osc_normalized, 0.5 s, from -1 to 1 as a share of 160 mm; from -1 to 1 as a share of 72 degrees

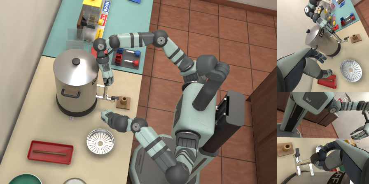R 519 -84 261, 0 0 -100, -60 80 0, 27, tips 12 19 104, 20 58 105, 5 59 105, -8 34 54. L 448 186 341, 0 0 -100, -70 71 0, 32, tips 12 -17 105, 20 -62 106, 5 -62 105, -8 -34 55. Base. Camera 392 804 1612, -3 -54 -84, -97 -19 15

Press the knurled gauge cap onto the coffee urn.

[-0.001, 0.005, 0.003, -0.002, 0.004, -0.679, 0.73, -0.002, -0.012, 0.006, -0.001, -0.002, -0.001, 0.002, 0.000, 0.001, 0.000, 0.000, -0.016, -0.002, -0.003, 0.001, 0.000, 0.000, 0.000, 0.20, 0.000, 0.000, 0.000, 0.000, 0.000, 0.000, 0.000, 0.000, 0.000, 0.000, 0.000, 0.000, 0.000, 0.000, 0.000]
